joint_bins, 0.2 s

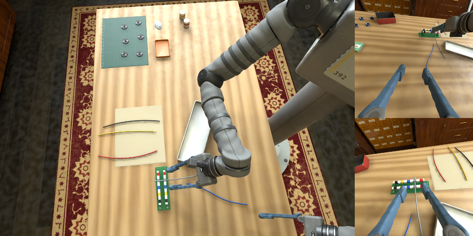R joints 37 26 -47 102 128 129 32, 625 -273 872, 57 -51 -65, -67 -74 0, 43. L joints 59 46 -73 110 -127 50 -10, 568 53 913, 39 -63 -67, -85 -53 0, 51. Camera 691 -215 1703, -29 -21 -93, -62 79 1

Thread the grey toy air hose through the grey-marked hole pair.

136 135 121 146 126 147 115 99 128 128 128 128 128 128 128 104
